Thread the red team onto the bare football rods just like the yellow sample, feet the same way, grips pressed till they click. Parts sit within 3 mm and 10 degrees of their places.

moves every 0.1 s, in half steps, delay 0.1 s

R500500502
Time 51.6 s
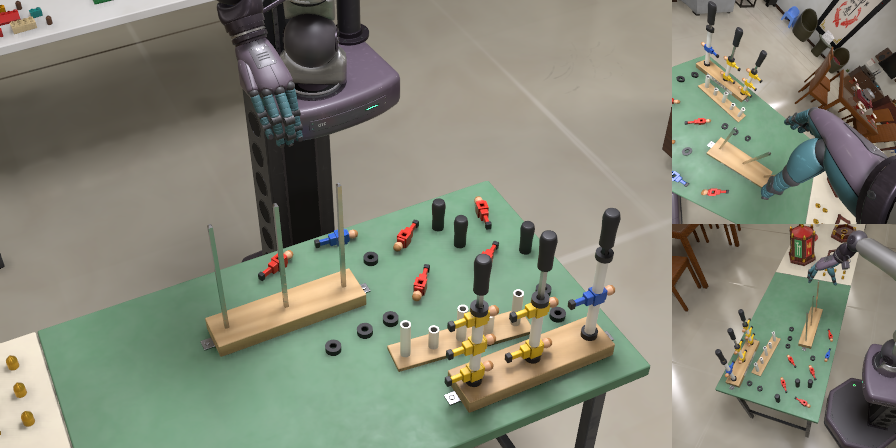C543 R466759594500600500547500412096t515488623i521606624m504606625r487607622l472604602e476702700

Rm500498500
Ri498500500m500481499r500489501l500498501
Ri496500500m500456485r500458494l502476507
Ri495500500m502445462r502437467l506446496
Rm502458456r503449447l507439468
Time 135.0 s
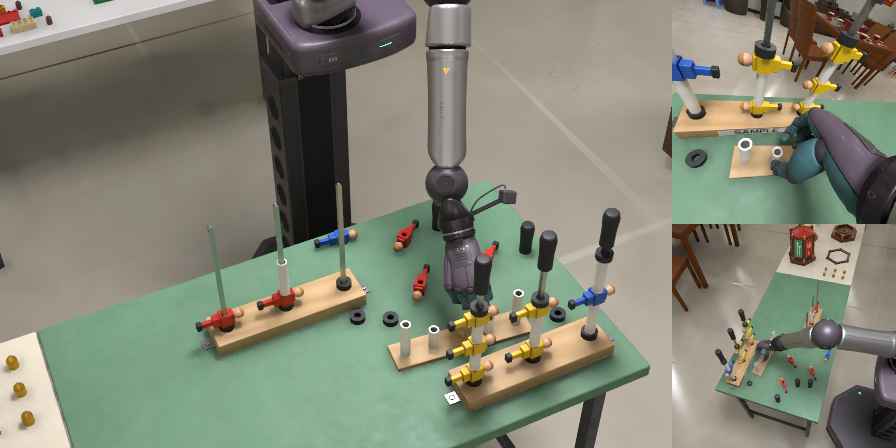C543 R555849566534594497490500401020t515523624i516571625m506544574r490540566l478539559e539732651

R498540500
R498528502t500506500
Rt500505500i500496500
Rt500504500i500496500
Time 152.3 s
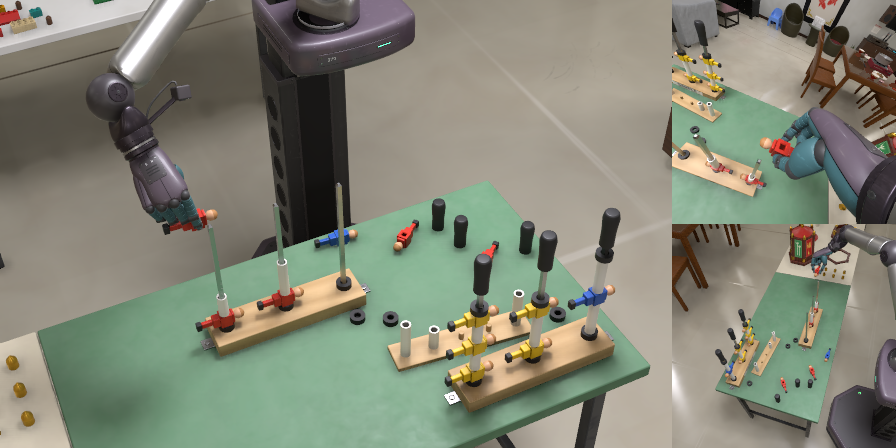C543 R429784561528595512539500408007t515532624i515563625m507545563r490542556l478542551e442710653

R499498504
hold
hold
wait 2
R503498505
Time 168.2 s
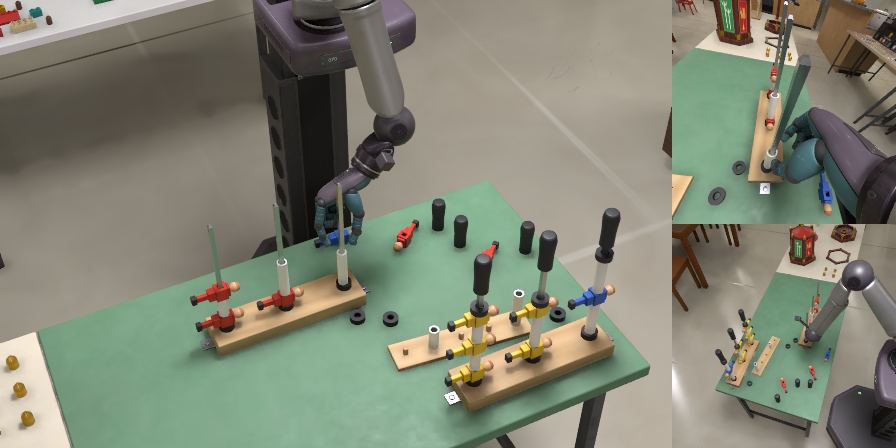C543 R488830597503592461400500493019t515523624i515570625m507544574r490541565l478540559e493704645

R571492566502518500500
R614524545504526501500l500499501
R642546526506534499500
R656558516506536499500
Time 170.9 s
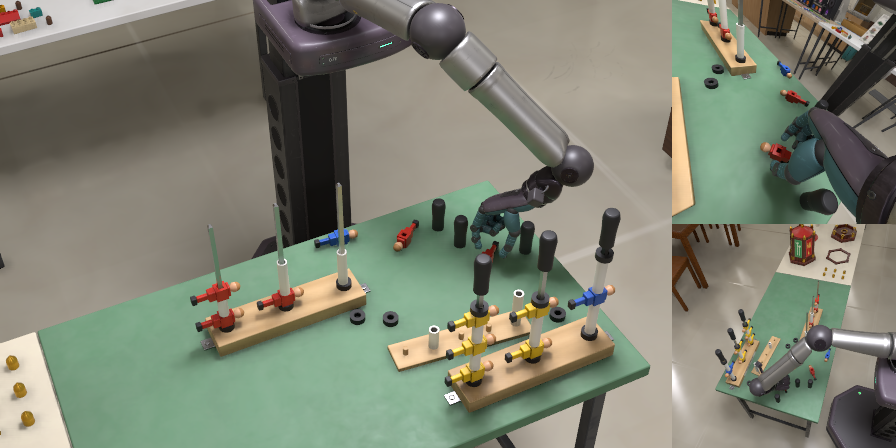C543 R562853609484595473414500550022t515521624i515572625m507544574r490540566l478539560e535750643

R484518509
R486528508
R491538504
R495542503t500506500i500496500
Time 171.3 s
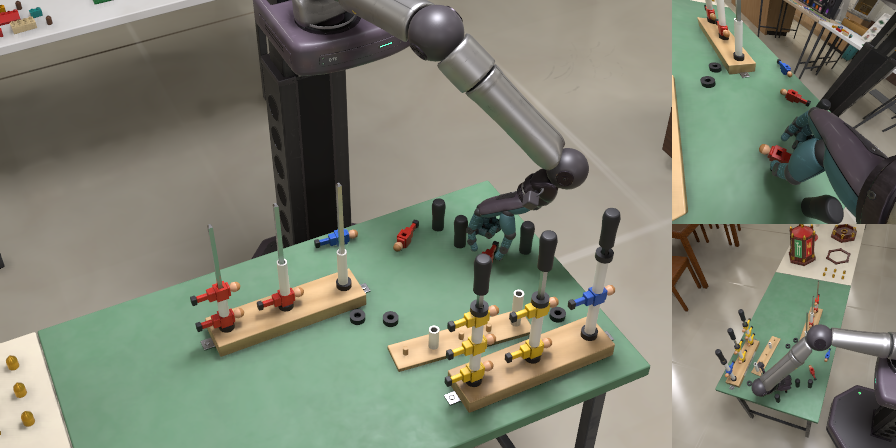C543 R560857610484595473414500550022t515521624i515572625m507544574r490540566l478539560e534751642

R498534502
R498524502i500496500
Rt500505500i500496500
Rt500504500i500496500
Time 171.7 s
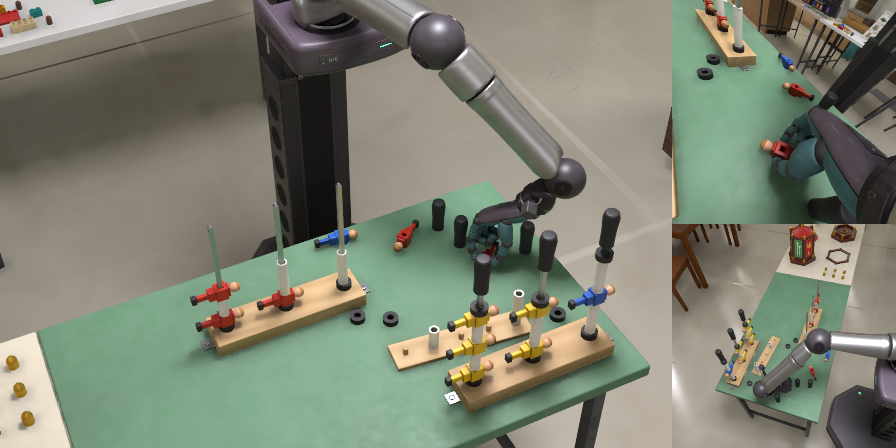C543 R560862610484595473414500550014t515527624i515569625m507544574r490540566l478539560e535756643

Rt500504500i500496500
R498500502t500504500i500496500
Rt500500499i499500500
Rt500506498i500494498r500500499l500500499
Rt501512496i502488496m500500497r500500497l501500497
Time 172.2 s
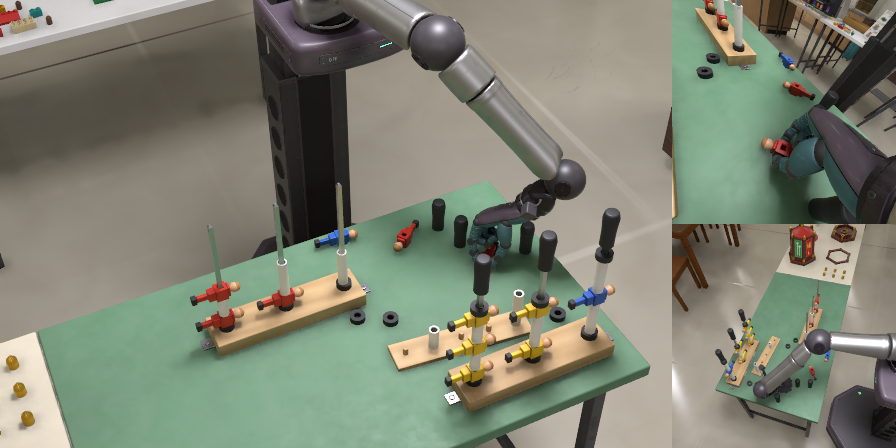C543 R560863610484595473414500550009t515531625i515565626m507544574r490540566l478539560e535756643

Rt502517495i503484495
Rm500500497r500500497l501501497
Rt501516495m500500497r500500497l501501497
R496480501500498500500m500500497
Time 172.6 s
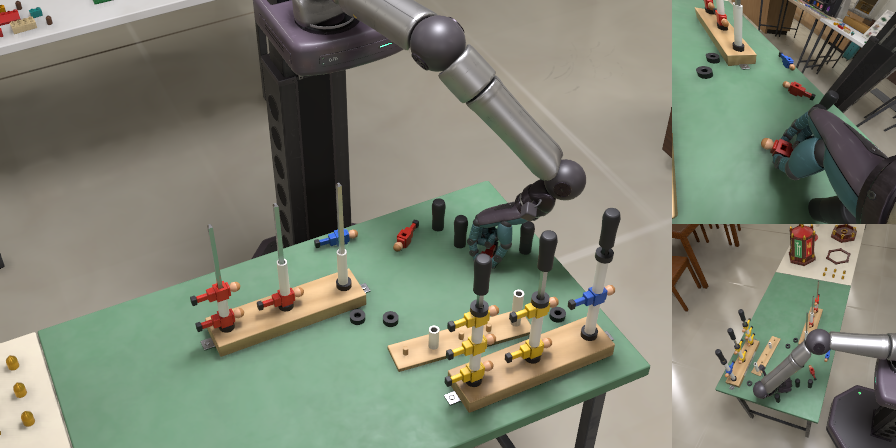C543 R560863610484595473414500550007t515532624i516564625m507544571r490540563l479539557e535757643

R494448501m500500497r500500497l500500498
R482408501500490500500t502515495m500500497r500500497l500500498
R461376501500478500500
R431362502500460500500m500500497r499501498l500501498
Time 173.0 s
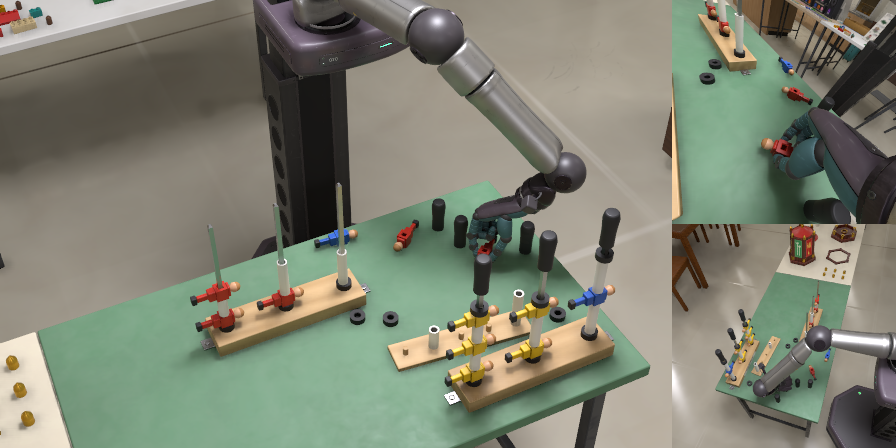C543 R559857610485595473413500549007t515532624i516564625m507544567r491540560l479540554e533750642

R400364502500442500500
R375374504500428500500
R361384505500420500500m500501498r500501498l500501499e394322544
R355390506500416502500
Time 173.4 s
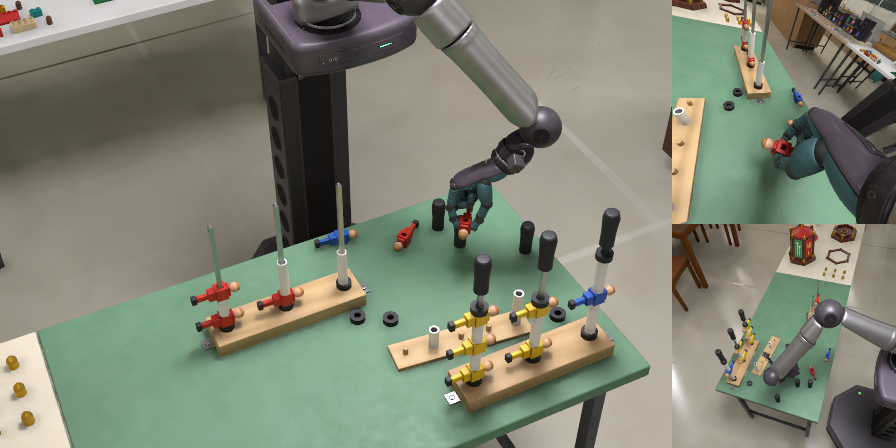C543 R547835610493595470403501523006t515533624i516564625m507544564r490541558l479541552e521723642

R353392506500416502500
R353392506500416502500r500502499
R353392506502416502500
R353392506502414502500
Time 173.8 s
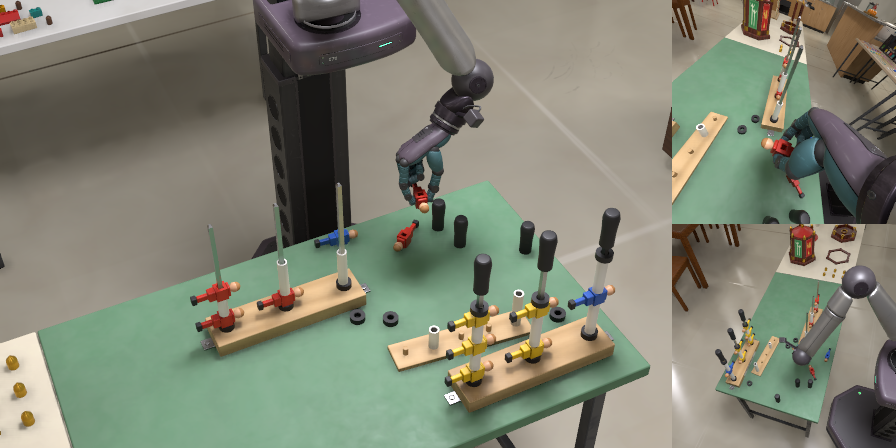C543 R524818610508595469403501476007t515533624i516564625m507545563r490542556l478541551e502696654

R355392506502414502500
R356394500500414502500
R357396492500410502500
R371412485500416502500
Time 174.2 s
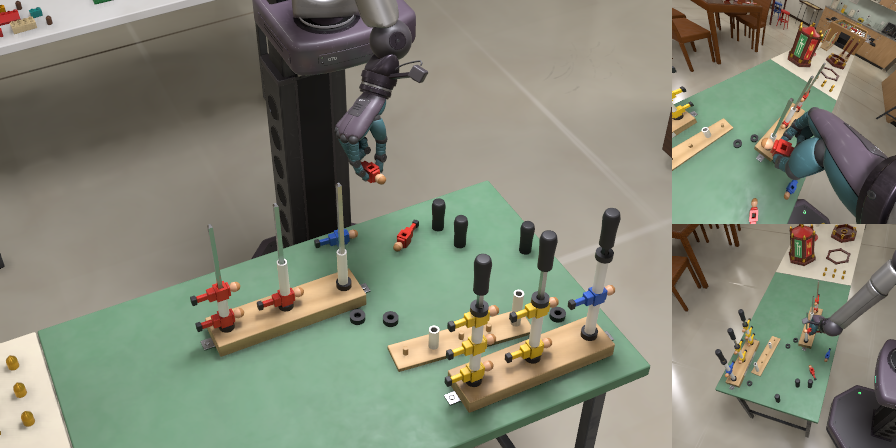C543 R501800610521595477425500434007t515533624i516564625m507545563r490543556l478541551e483677679

R394436479500430502500
R417458475502444500500
R430470469502452500500
R435472464502454500500
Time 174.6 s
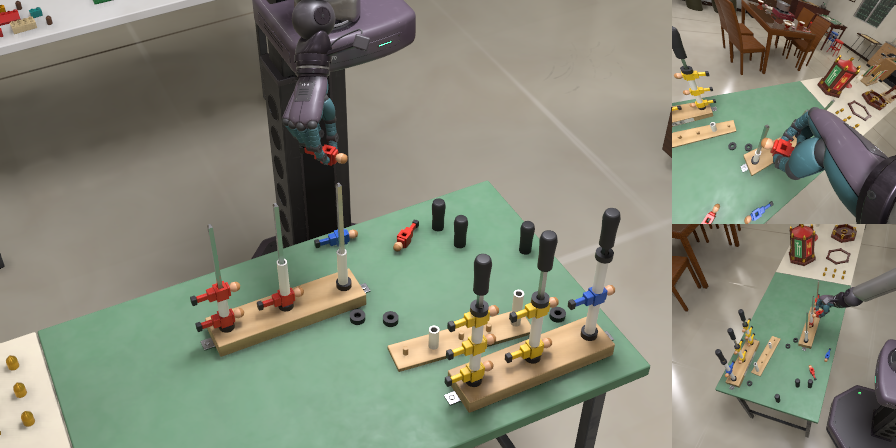C543 R484788606528595487458500409007t515533624i516564625m507545563r490543556l478541551e475672695

R426472438500442500500e403530474
R411474407498426500500e385550438
R405484385498420500500
R408496380498422500500
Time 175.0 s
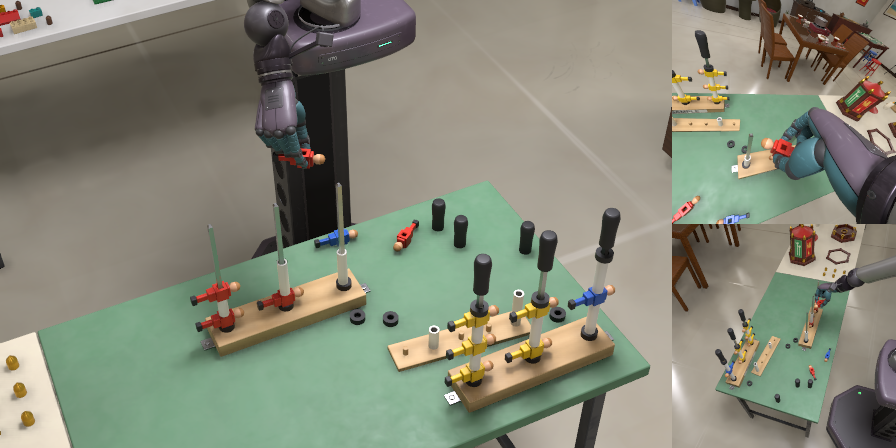C543 R473784598530595497488501401007t515533624i516564625m507545563r490543556l478541551e460676692

R424504393500432500500
R441506410500444500500
R457504433500460500500
R472502454498472500500
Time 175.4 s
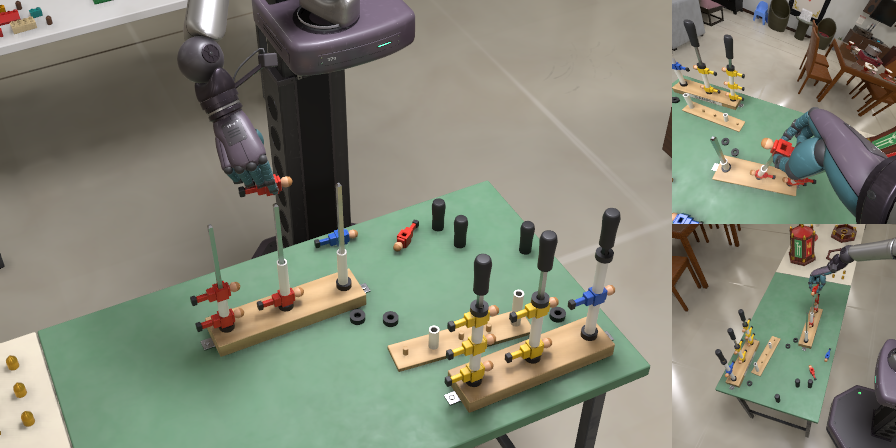C543 R460784580530595509528501404007t515533624i516564625m507545563r490543556l478541551e444690675

R484500475
hold
hold
hold
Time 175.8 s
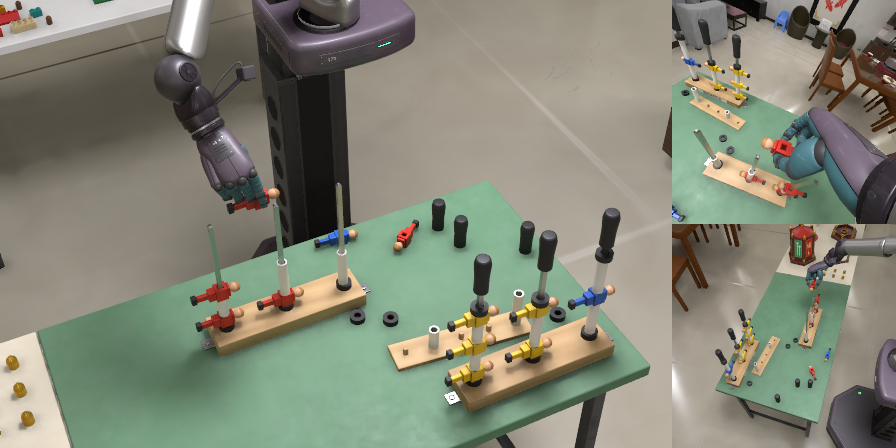C543 R456785574528595512540500408007t515533624i516564625m507545563r490543556l478541551e440696669

hold
R502498502500500500500
R503498505
R513500517
R528502534500502500500
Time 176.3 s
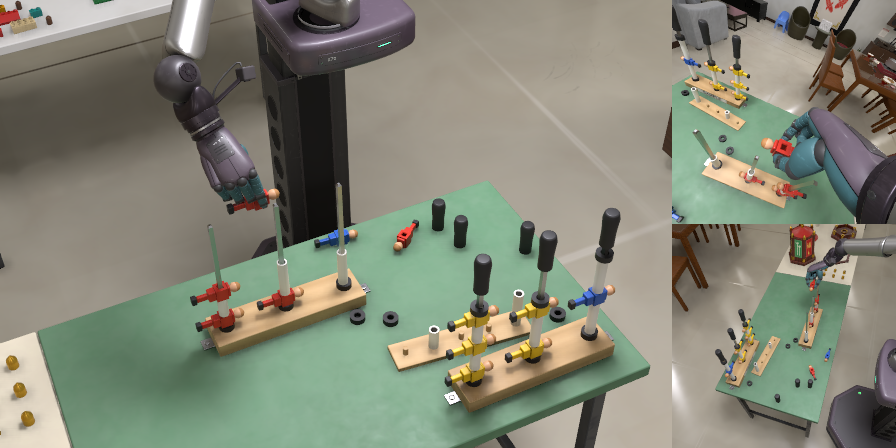C543 R456785574528595512540500408007t515533624i516564625m507545563r490543556l478541551e440696669

R535506543
R535512543t503514496
R525518531
R513520517
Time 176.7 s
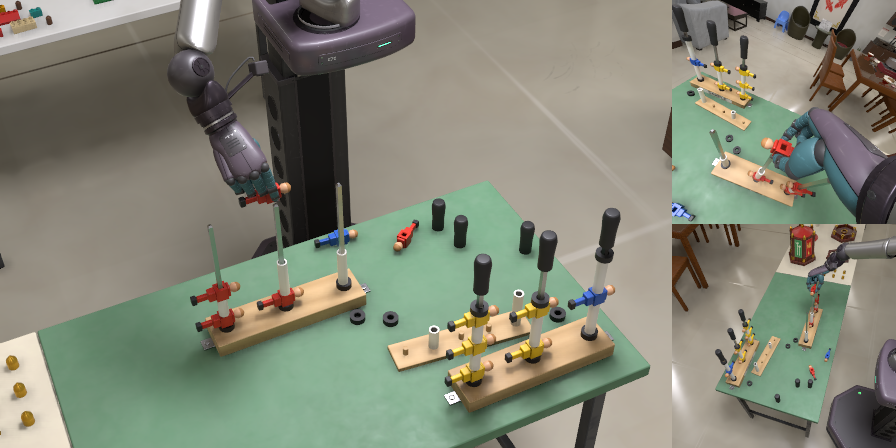C543 R461786579529595512539500408007t516532624i516564625m507545563r490543556l478541551e441693672

R507522507
R501522504
R502522502
R502524502
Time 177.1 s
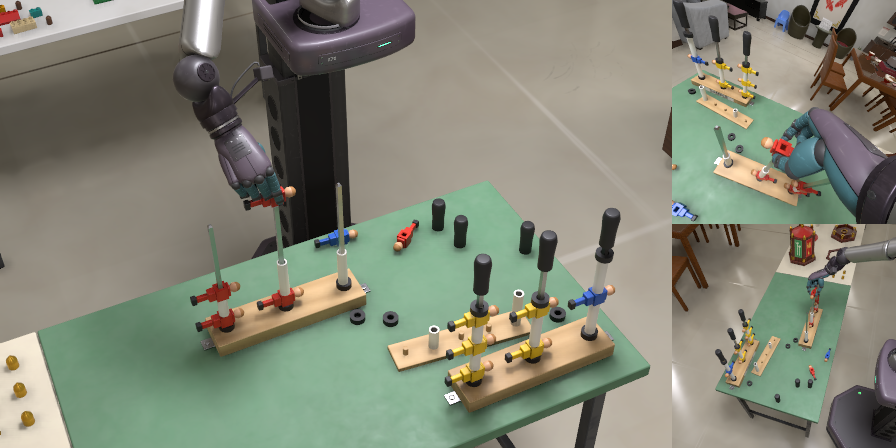C543 R462790580529595512539500408007t516532624i516564625m507545563r490543556l478541551e441694672

R502538502
R502558502
R501588504
R501612504
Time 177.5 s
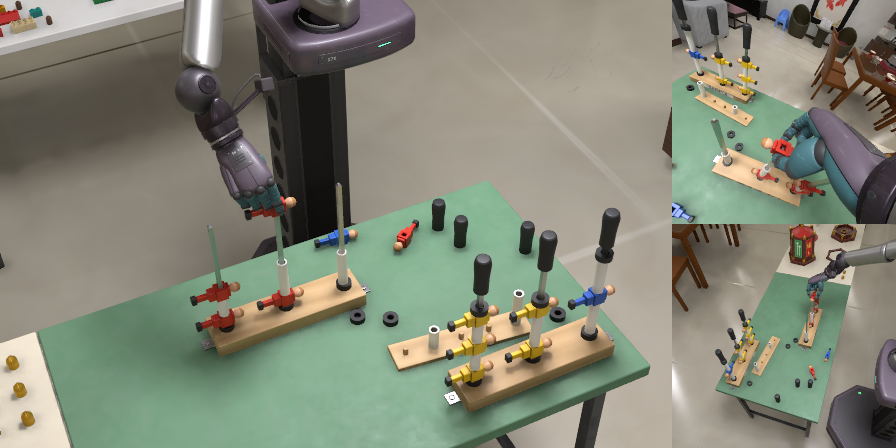C543 R462797580529595512539500408007t516532624i516564625m507545563r490543556l478541551e439696670

R501624504
R502624502
R502606502
R501582504t501513496i501487496
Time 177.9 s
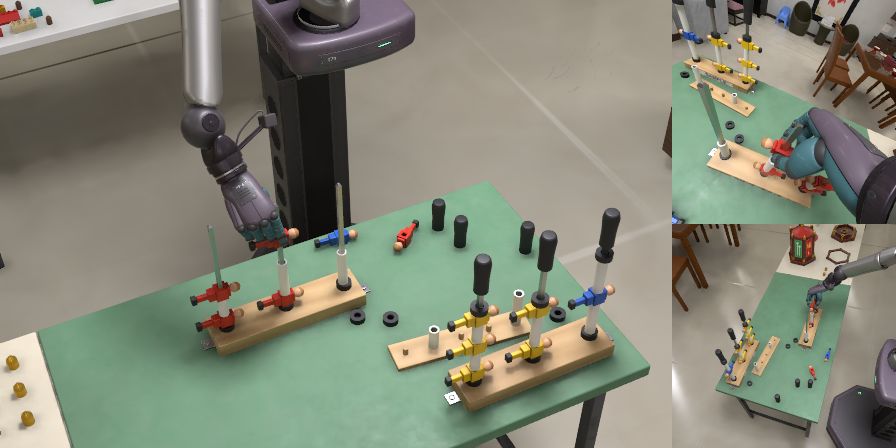C543 R462816580529595512539500408007t516532624i516564625m507545563r490543556l478541551e432707664

R501554504t500505499i500494499
R501530504t500499500i500501500
Rt500497500i501503500
R502504502t501495500i501504500
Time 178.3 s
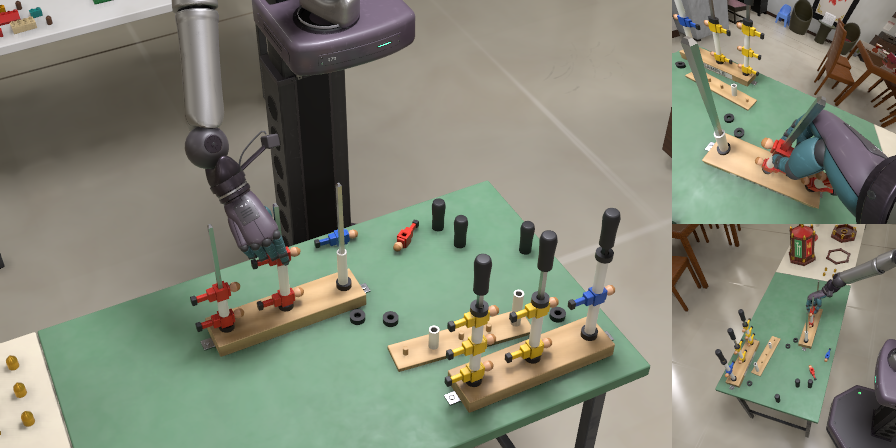C543 R462826581529595512539500408009t516531624i515565625m507545563r490543556l478541551e428715661

Rt500491500i500507500m500499504r500499504l500499502
Ri500505500m500499506l500498505
Rt499495500i499503500m500500506r500498507
Rm499500506
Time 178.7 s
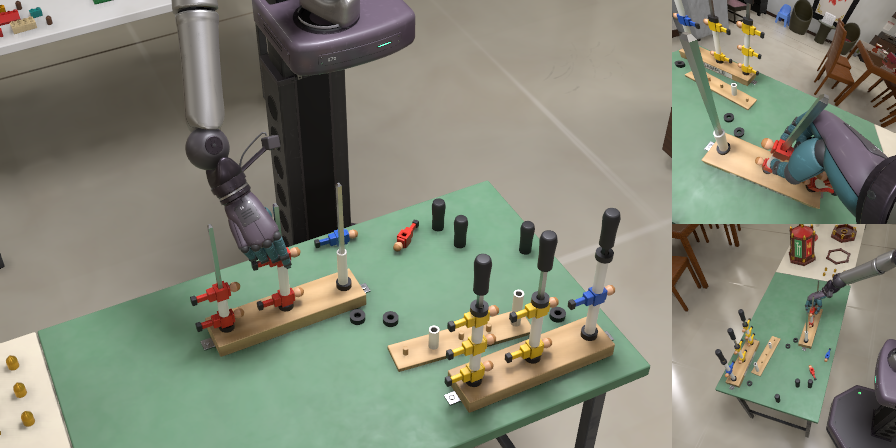C543 R462826581529595512539500408020t516522624i516572625m507544567r490542559l478540554e428716661

Rm499500505r500500503l501500502
Rm500499504r500500502
R503498505m500500502r500500502l500500502
Rm500500502l500500502
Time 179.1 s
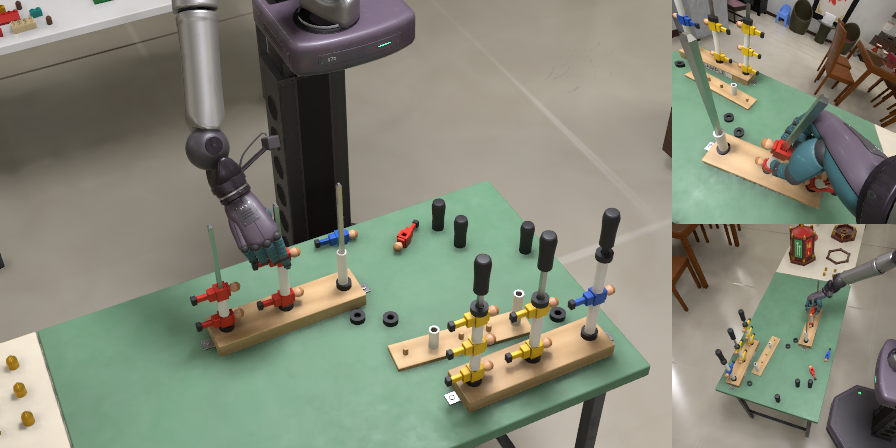C543 R462826580529595512539500408021t515522624i515572625m506543573r490541564l479539557e428716661

R503496505m500500501r500500502
Rr500499501
Rl500500501
hold
hold
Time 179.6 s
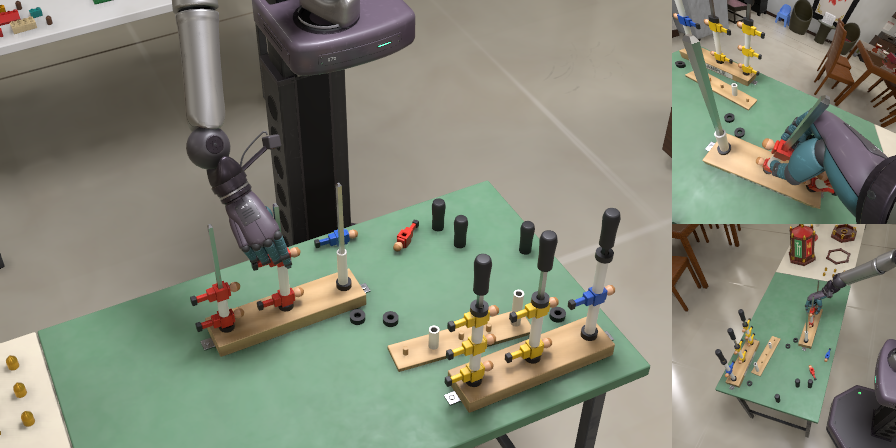C543 R462826581529595512539500408021t515521624i515572625m506543574r490540566l478539559e428715661

R502464502t500502500i500498500
R502426502t500507499i501493499m500500499r500500499l501500499
R502380502t500503500i500497500m500501500r500501500l501500500
R501350504t500499500i500501500
R504332503500502500500m500500501r500500501
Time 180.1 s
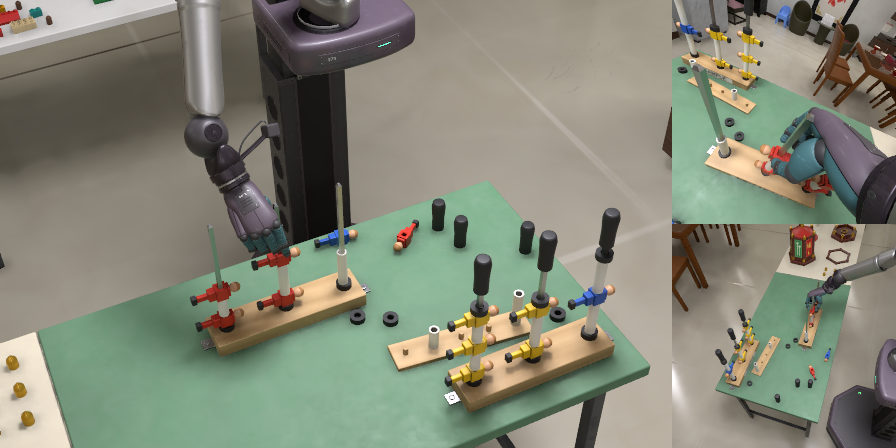C543 R462817581529595512539500408015t515526624i516568625m506543574r490540565l479539559e431709664

R514338501500506500500
R555396490500518498500
R598466477500532498500
R632530465501544496500
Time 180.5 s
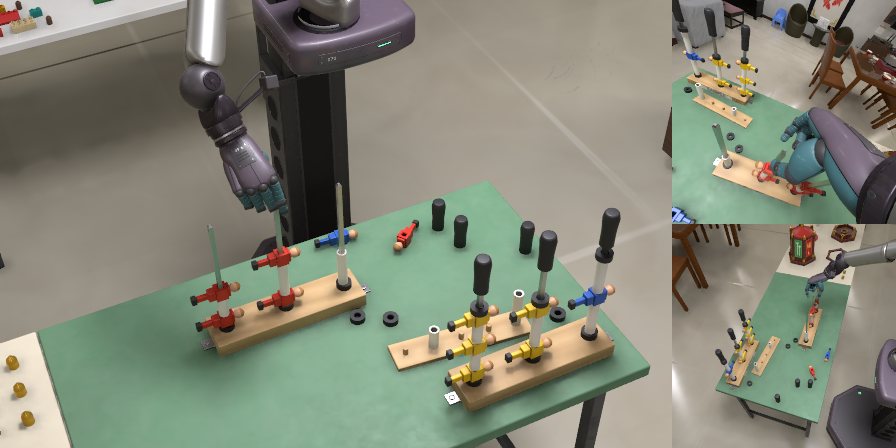C543 R464792580529595511536500407019t515523624i515571625m506543575r490540566l479539559e441694672

R645562461500550498500
R647576462500554498500
R647580462500554498500
R645588463500552498500
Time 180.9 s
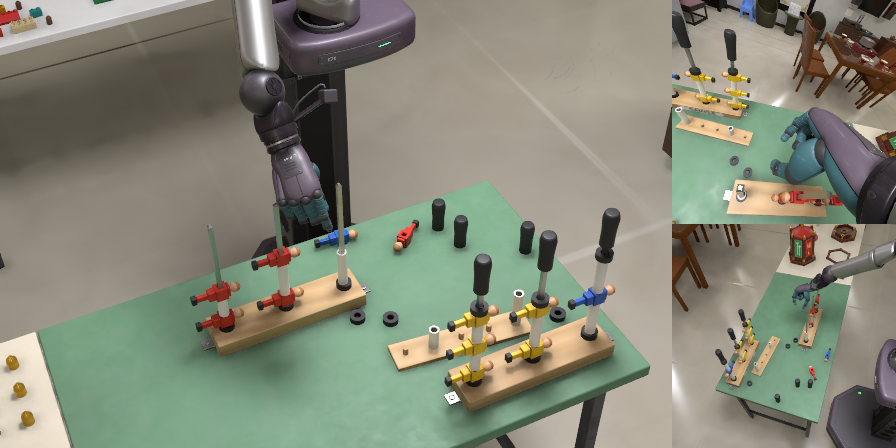C543 R486799573532595504511500401020t515523624i515571625m506543575r490540566l479539559e453693664

R641596465498550500500
R632606467498546500500
R621616469498544500500
R609626473498540500500e632594424
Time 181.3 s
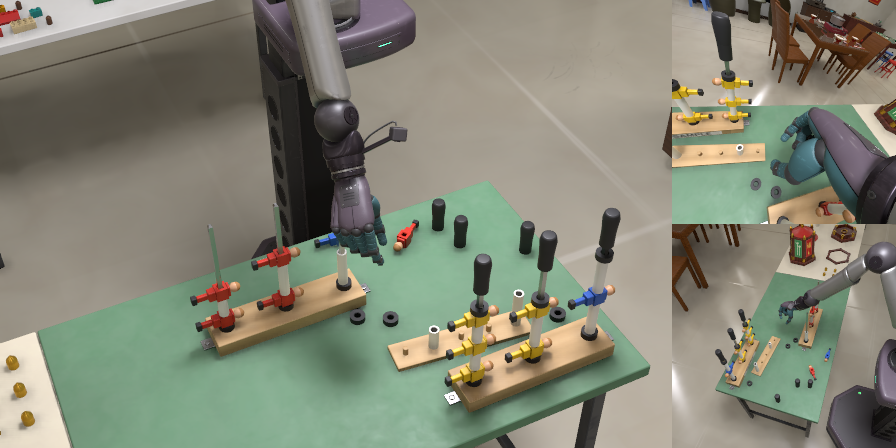C543 R509814567534594495483501401020t515523624i515571625m506543575r490540566l479539559e474698650

R596630477498534500500e614606431
R579622482498528502500e590606443
R559608486500522500500
R540580493500516500500
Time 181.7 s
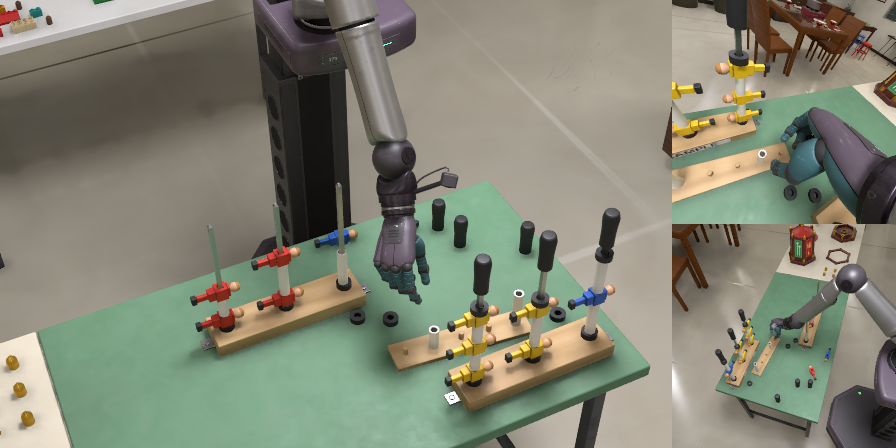C543 R526834562532594488464500407020t515523624i515571625m506543575r490540566l479539559e493713639

R525556496500510500500
R513530498
hold
hold
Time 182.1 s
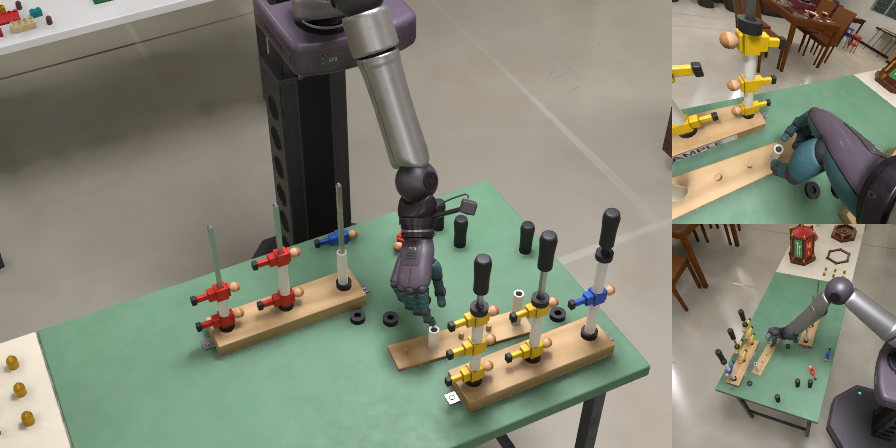C543 R531845561531594486457501410020t515523624i515571625m506543575r490540566l479539559e500723635

R500500502
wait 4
R498500500
hold
hold
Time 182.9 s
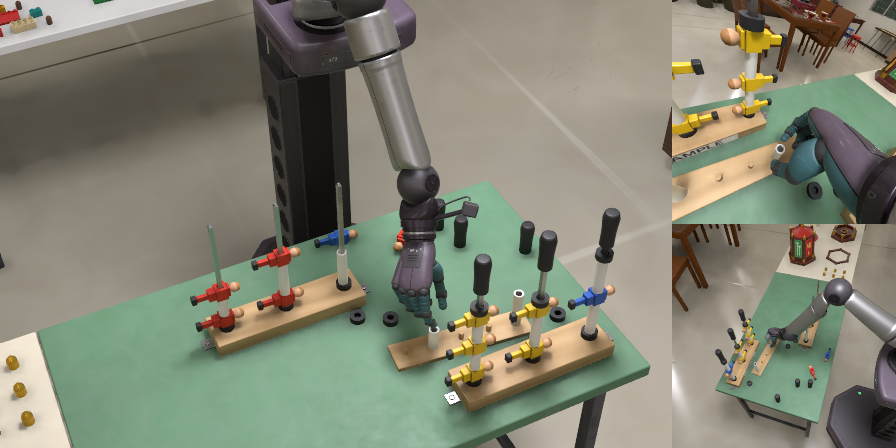C543 R532846560531594486457500410020t515523624i515571625m506543575r490540566l479539559e500724635

R498498502
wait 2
R493502495
R490508490498502500500
R488518486
R490528488
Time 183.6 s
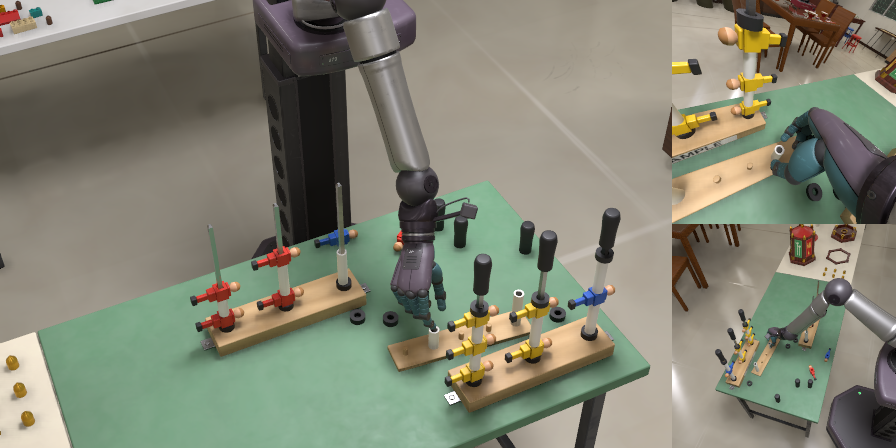C543 R531847559531594485457500410020t515523624i515571625m506543575r490540566l479539559e500725634

R493540493
R496546497t500505500i500496500
R498540502
R498528502
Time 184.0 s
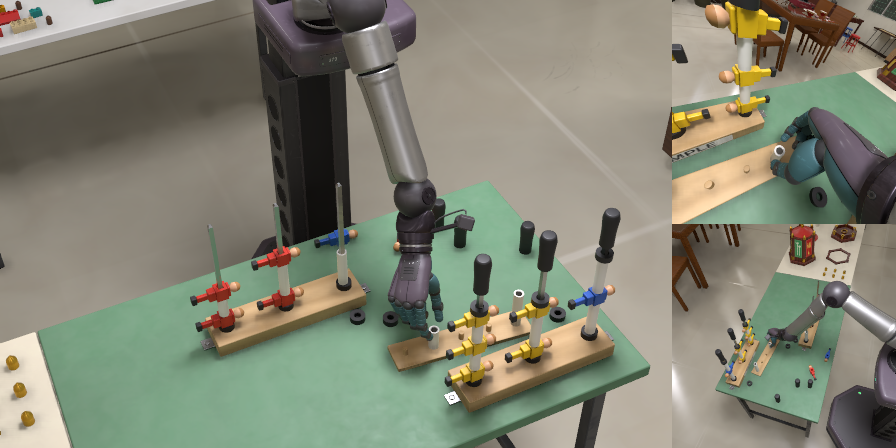C543 R530852558531594485456500410018t515523624i515570625m506543574r490540566l479539559e499730632

Rt500504500i500496500
Ri500496500
R500500502t500503500i500496500
Rt500503500i500496500
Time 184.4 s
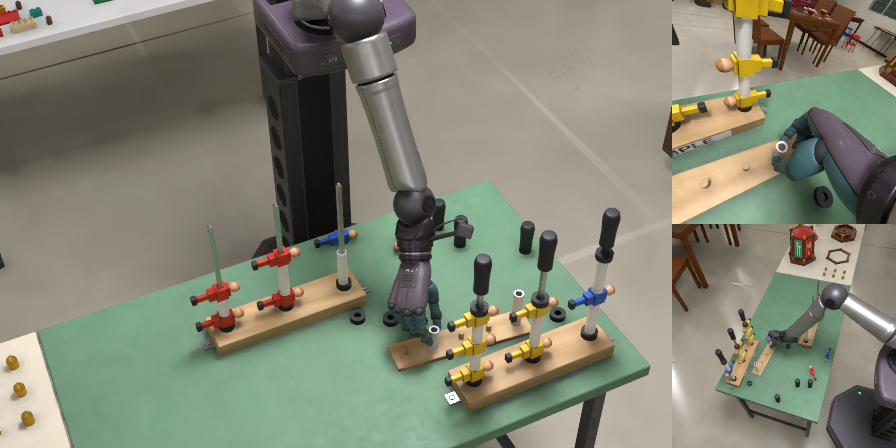C543 R530856558531594485456500410010t515529624i516565625m506543574r490540566l479539559e499733631

Rt500503500i500496500
Rt500503500i500496500
Rt500502499i500497499
Rt500508497i501492497m500500498r500500498l500500498
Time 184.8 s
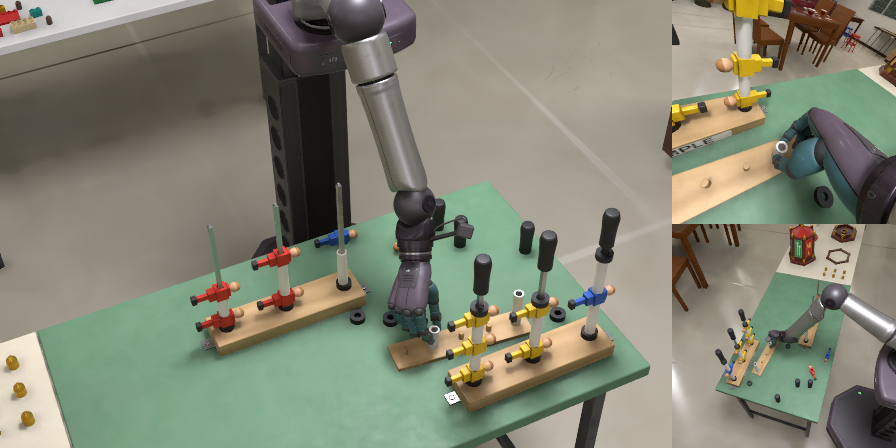C543 R530856558531594485456500410007t515531624i516562626m506543574r490540566l479539559e499733631

Rt501515495i502486495m500500497r500500497
Rt501516495i502485495m500500497l500500497
R498488502m500500497r500500497
R498468502m500500497r500500497l501500498
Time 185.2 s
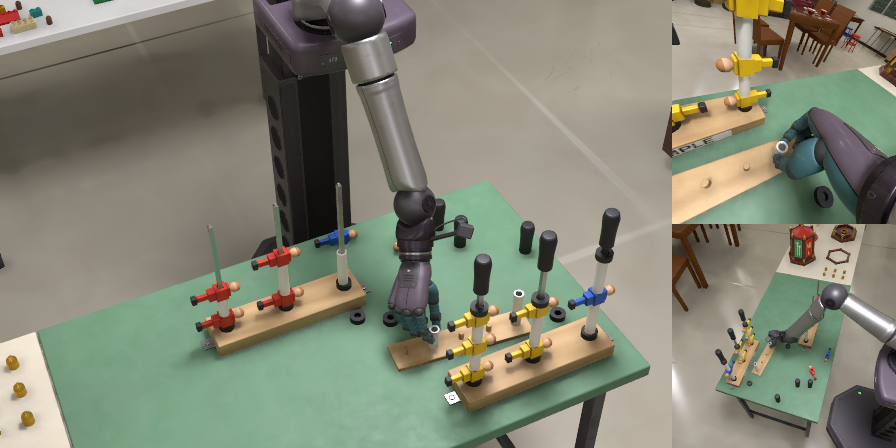C543 R530856558531594485456500410005t515532624i516561625m506544572r490540564l479539557e499733631

R491440503m500500497r500500497l501501498
R479416504m500500497r500500497l501501498
R452398508500502500500m500500497r500500497l500500498
R418388514500504500500m500500497l500500498
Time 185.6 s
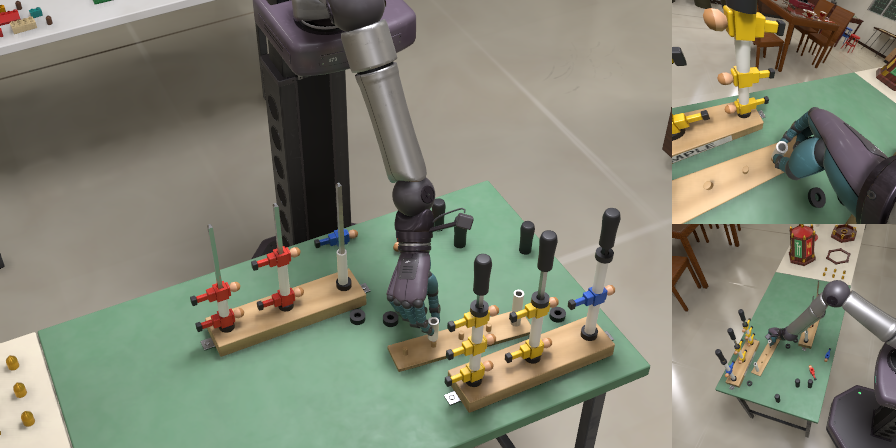C543 R529849558531594485456500410005t515532624i516560625m507544568r491540561l479540555e499727633

R393386517500506500500m500500497r499501497l500500498e440396548
R378384521500506500500e435400553
R374386520502506500500t502516495m500501497l500501499e442404561
R372386522502506500500e455408567
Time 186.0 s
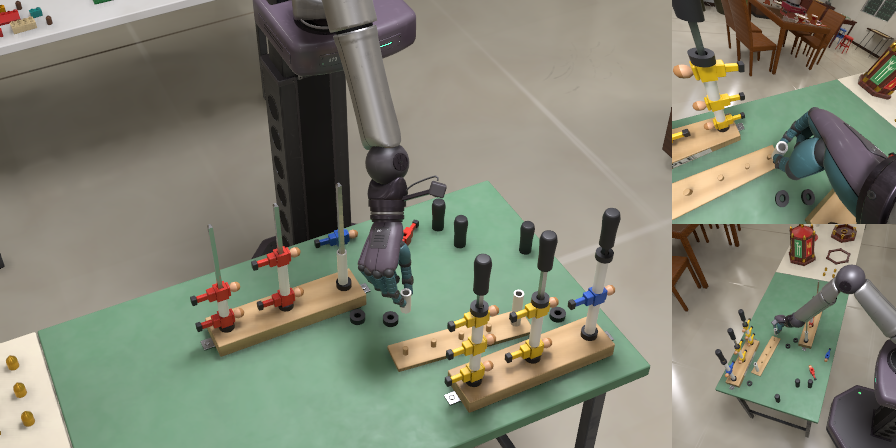C543 R514831560531594483454499411005t515532624i516560625m507544565r490541557l479540552e490710640

R372386522502506500500e473414572
R372386522500506500500t502515495r500502499l500501499e490420575
R372386520500506500500
R374386520500506500500
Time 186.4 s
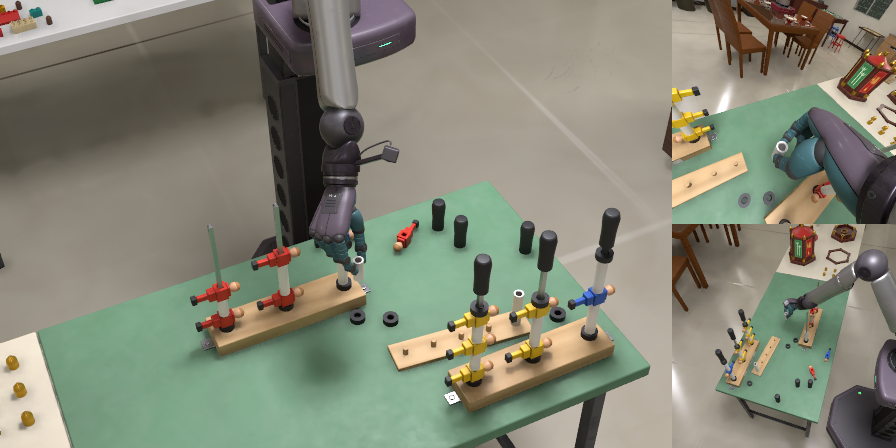C543 R494813563530594483451500413005t515533624i515561625m507545563r490541557l478541552e484696652

R372388521500506500500
R370390521500506500500
R362402524500508500500
R353416524500508500500
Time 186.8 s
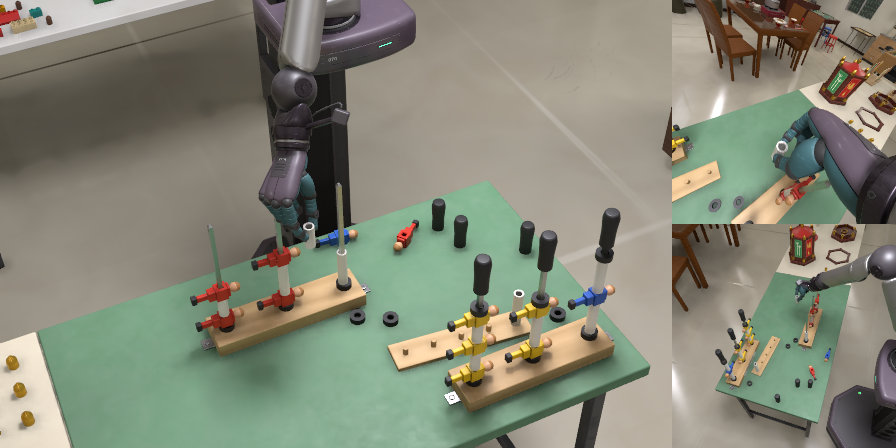C543 R473795565529594482448500415005t515533624i515561625m507545563r490543556l478542551e487687662

R345434525500508500500e464488518
R343452524500508500500
R351470524500508500500
R368484521
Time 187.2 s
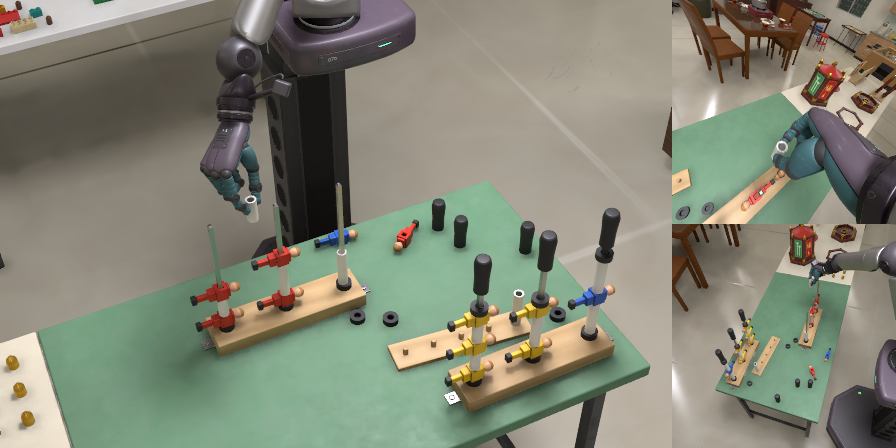C543 R449783569529594481444500417005t515533624i515561625m507545563r490543556l478542551e482684666

R395494518500504500500
R424500515500504500500
R453500510
R476498508
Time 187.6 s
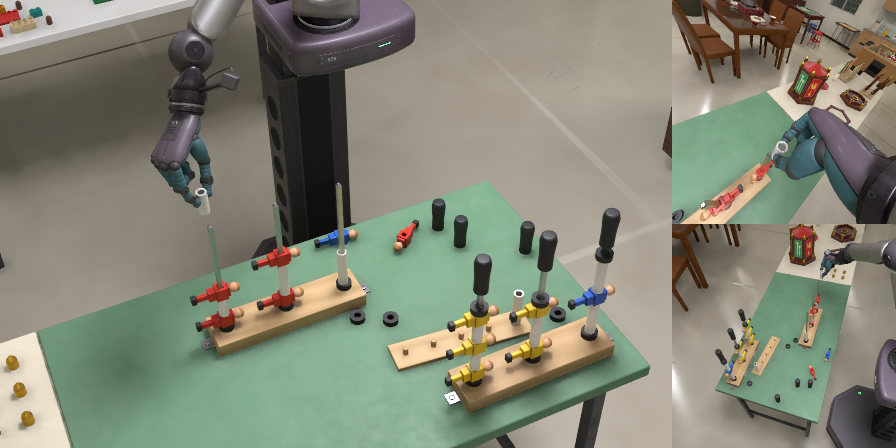C543 R431781571528594480442500419005t515533624i515561625m507545563r490543556l478542551e474685665

R491498504
hold
hold
hold
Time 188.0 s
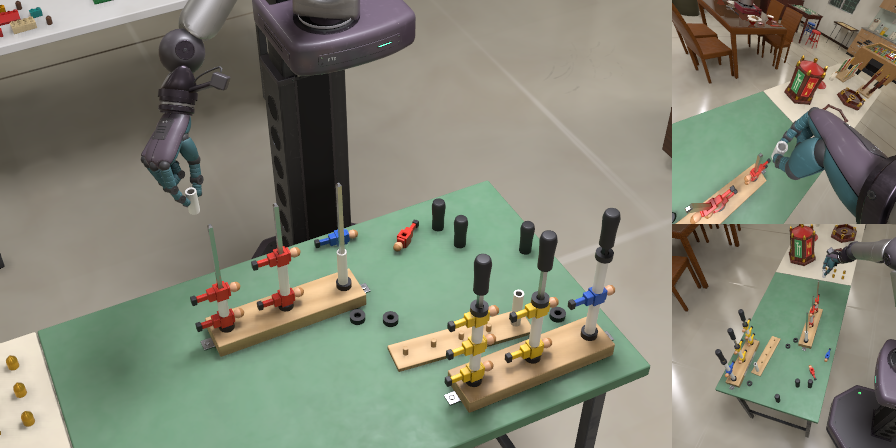C543 R428781572528594480441500419005t515533624i515561625m507545563r490543556l478542551e473686665

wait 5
R501498504
hold
hold
hold
R516500493
R529502485
R538504480
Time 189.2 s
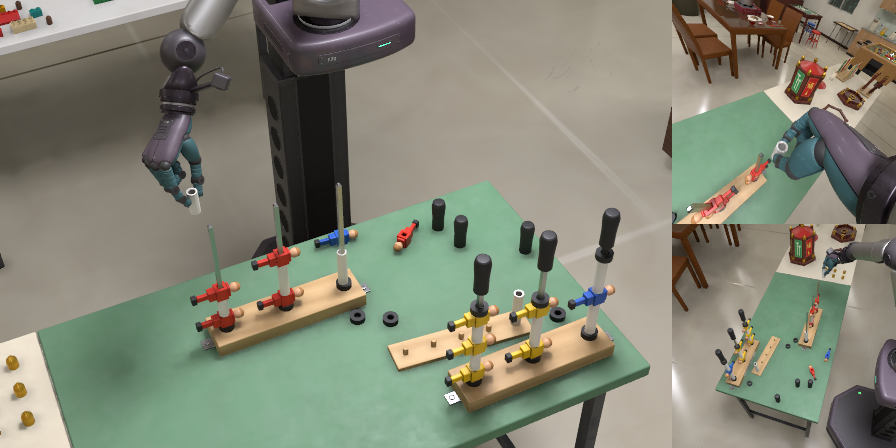C543 R429781571528594480441500419005t515533624i515561625m507545563r490543556l478542551e473686665

R534508482
R522512490
R511516496
R504518501
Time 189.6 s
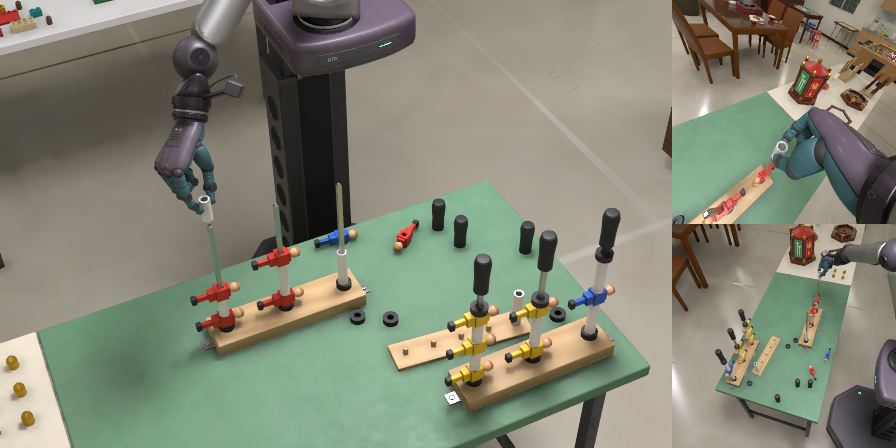C543 R434783568528594480441500419005t515533624i515561625m507545563r490543556l478542551e475687663

R502520502
R500522502
R500526502
R500544502
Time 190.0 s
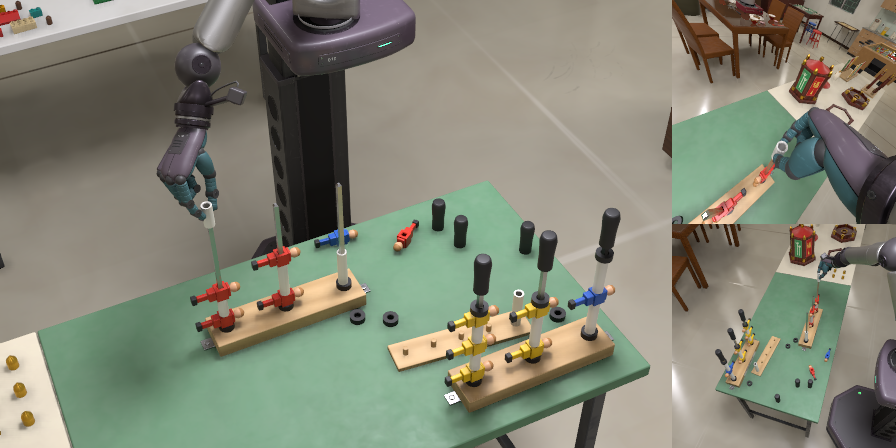C543 R434787568528594480441500419005t515533624i515561625m507545563r490543556l478542551e474687662

R499566504
R499598504
R499620504e400548478
R500616502e382554487
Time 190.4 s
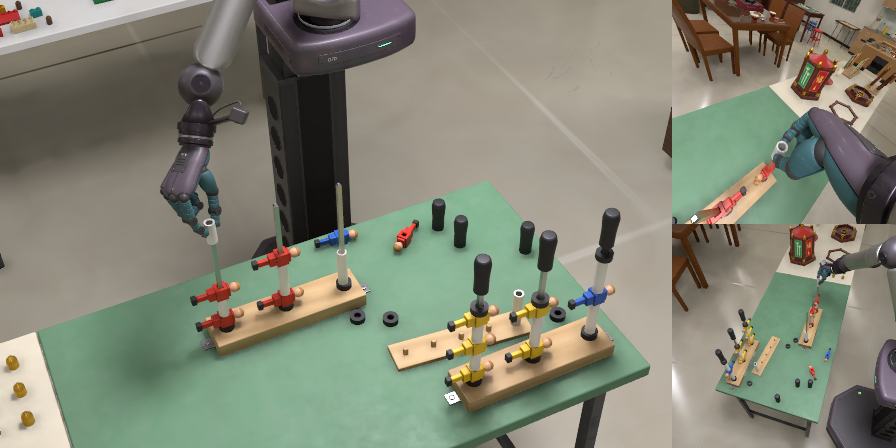C543 R434798568528594480441500419005t515533624i515561625m507545563r490543556l478542551e468690660

R501600504e403552488
R501582504e461546470
R501572504
R500566502
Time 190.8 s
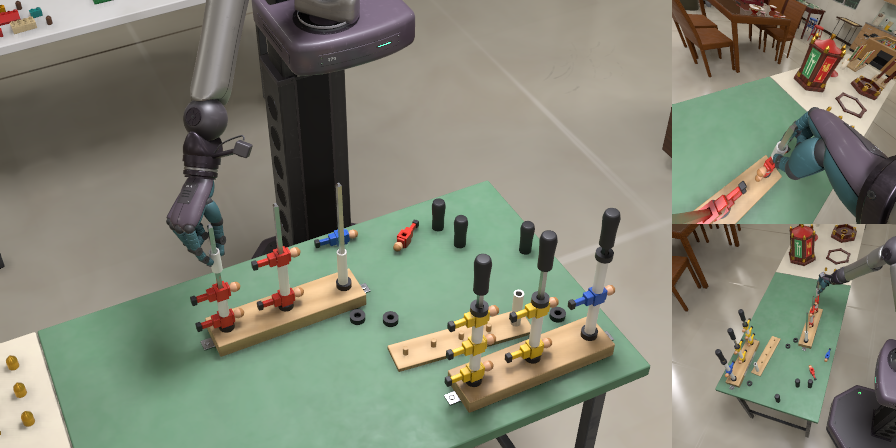C543 R434815569528594480441500419005t515533624i515561625m507545563r490543556l478542551e453699657

R500550500t501507498i501492498
R500532502t500499500i500499500
R500516502t500498500i500502500
Rt500496500i500504500
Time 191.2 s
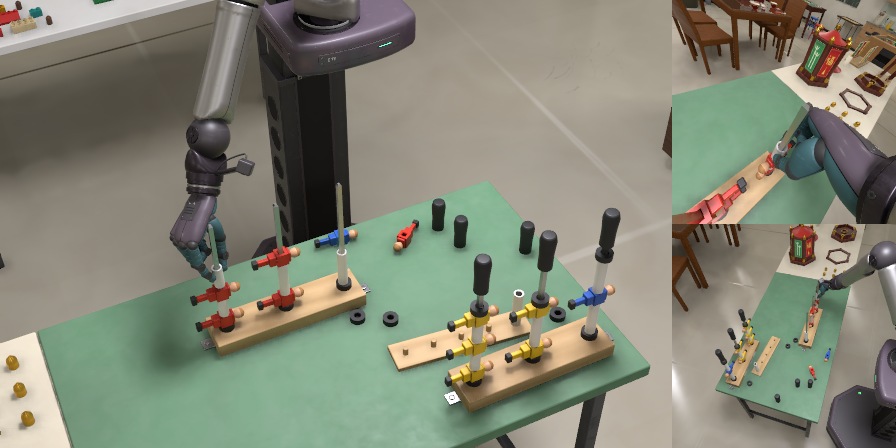C543 R434823568528594480441500419007t515531624i515562626m507545563r490543556l478542551e458704649

Rt500493500i500508500m500500502r500499502l500499501
Rt500493500i500508500m500497504r500497503l500500503
Ri500505500m500500506r500498506l500499503
Rm500500506r500499504l501498506
